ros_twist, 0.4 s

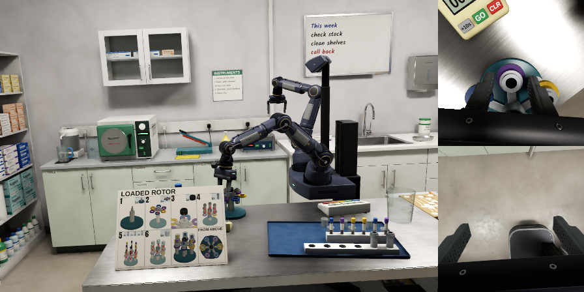R 170 -494 423, 1 -28 -96, -100 -4 0, 110. L 613 434 129, 13 11 -99, 68 -73 0, 44. Base. Camera 662 2105 690, -2 -98 -19, -100 3 -4

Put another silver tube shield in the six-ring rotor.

right_twist: {linear: {x: 0.000, y: 0.000, z: 0.000}, angular: {x: 0.00, y: 0.00, z: 0.00}}
right_gripper: {position: 0.110}
left_twist: {linear: {x: -0.088, y: 0.063, z: 0.114}, angular: {x: 0.01, y: -0.01, z: 0.12}}
left_gripper: {position: 0.044}
cmd_vel: {linear: {x: 0.000, y: 0.000}, angular: {z: 0.000}}
